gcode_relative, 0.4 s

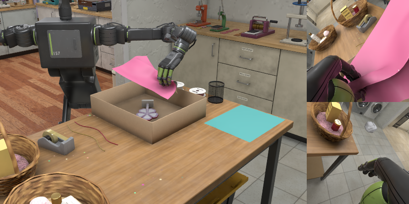R 397 -310 244, 0 0 -100, 100 0 0, 96, tips 15 -12 123, 21 106 124, 4 106 125, -13 107 122, -28 104 102. L 380 502 197, -4 -5 -100, -69 72 -1, 12, tips 17 -37 123, 21 -58 125, 4 -71 124, -12 -61 121, -28 -65 110. Camera 1760 454 699, -92 0 -40, 0 100 -1

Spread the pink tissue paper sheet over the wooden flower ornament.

T2 G91 G1 X-6.0 Y10.8 Z-72.3 A0.0 B0.0 C0.0 S0.4
